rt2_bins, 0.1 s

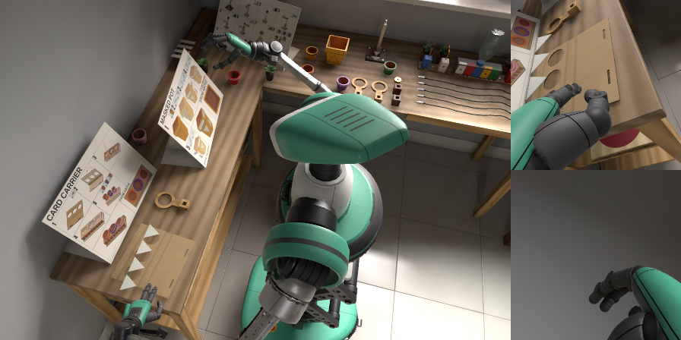R 437 -424 1252, 74 60 -30, 45 -12 89, 60, tips 15 9 124, 24 85 125, 6 84 125, -10 41 66, -21 39 59. L 458 332 805, -1 5 -100, -24 97 5, 45, tips 52 -87 76, 26 -141 100, 4 -153 102, -10 -38 59, -21 -38 55. Base. Camera 45 567 2153, 13 -54 -83, -97 -23 0

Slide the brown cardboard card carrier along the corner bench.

0 125 137 123 130 130 133 95 128 128 128 128 128 128 128 128 128 128 128 128 128 128 128 128 128 128 128 128 128 135 128 128 128 128 128 128 128 128 128 128 128 128 128 128 128 128 128 128
